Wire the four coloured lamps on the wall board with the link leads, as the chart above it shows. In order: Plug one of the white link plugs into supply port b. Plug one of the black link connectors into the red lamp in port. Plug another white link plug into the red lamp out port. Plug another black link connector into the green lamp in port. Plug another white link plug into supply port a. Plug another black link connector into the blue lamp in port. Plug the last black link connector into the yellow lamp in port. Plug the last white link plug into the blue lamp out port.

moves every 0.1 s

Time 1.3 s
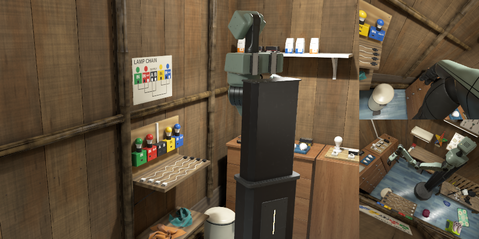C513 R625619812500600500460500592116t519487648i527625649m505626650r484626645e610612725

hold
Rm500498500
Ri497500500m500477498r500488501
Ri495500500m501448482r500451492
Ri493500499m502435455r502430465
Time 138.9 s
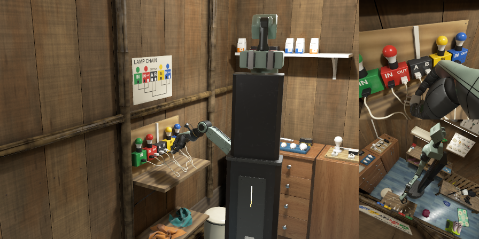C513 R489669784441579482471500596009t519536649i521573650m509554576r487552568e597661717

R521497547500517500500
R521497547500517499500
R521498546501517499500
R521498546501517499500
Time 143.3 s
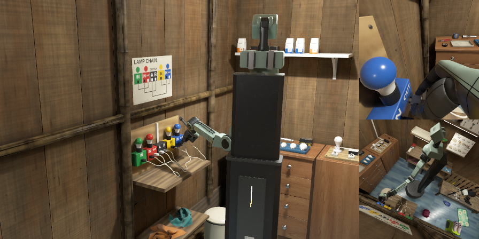C513 R505678862448578534561507579008t518537648i521573650m509554576r487552568e573647750

R491501504497505502500
R490501504497504502500t507523493
R490501505497504502500
R489502505497504503500
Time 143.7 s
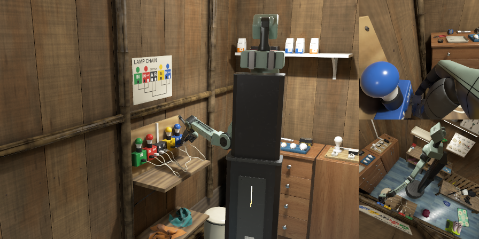C513 R504678863448579534566512574008t516537648i521573650m509554576r487552568e570645753

R490502505497504503500t506522493
R492502503497504502500
R492502503498503502500
R496502501502497499500
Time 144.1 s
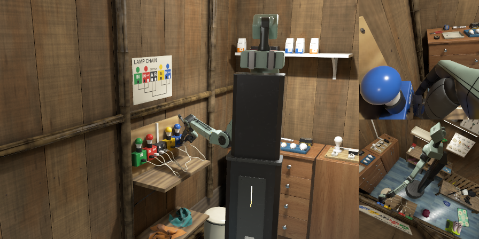C513 R504678863448578534569516570007t513538647i521574650m509554576r487552568e568643755

R500501499505491497500
R501501499506490496500
R502501499506491497500
R501500498504495498500
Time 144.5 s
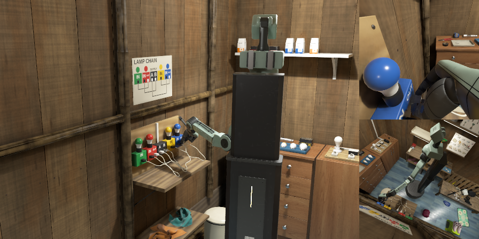C513 R504678863447578533560506580008t518537648i521574650m509554576r487552568e572647751

hold
R500500499t502522493i504476491
hold
Rt501517495i503482494
Rt500506499i501494499
Rt500499500i500501500
hold
Rt500499500
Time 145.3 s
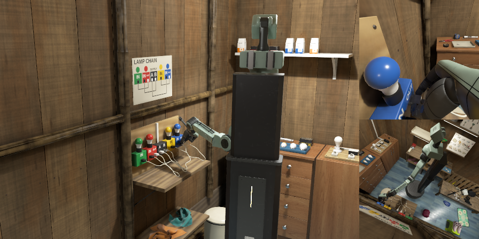C513 R504678863448578534560505580011t518535648i521576650m509554576r487552568e572647751

Ri500500499
Rt500497500i499502500
hold
Ri500502500
Rt501500500i500502500m500500502r500498504
